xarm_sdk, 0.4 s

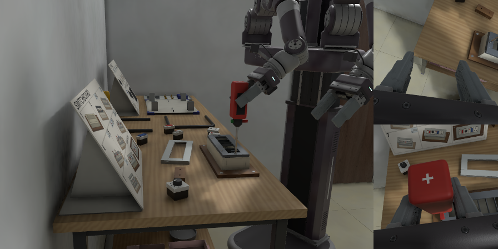R 531 144 227, 69 -36 -63, -47 -88 -2, 46. L 456 383 213, 64 -25 -72, -35 -94 2, 66. Base. Camera 1261 798 398, -62 -75 -25, -78 63 2
right.set_servo_cartesian([530.6, 144.0, 227.1, -178.3, -50.6, -29.5])
right.set_gripper_position(418)
left.set_servo_cartesian([455.7, 383.3, 212.9, 178.6, -43.6, -19.5])
left.set_gripper_position(601)
base.move(0.0, 0.0, 0.0)

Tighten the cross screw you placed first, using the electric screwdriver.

right.set_servo_cartesian([554.6, 82.8, 276.3, -178.3, -50.3, -27.8])
right.set_gripper_position(316)
left.set_servo_cartesian([453.8, 381.8, 214.9, 179.0, -43.3, -19.8])
base.move(0.3, 0.1, 0.0)
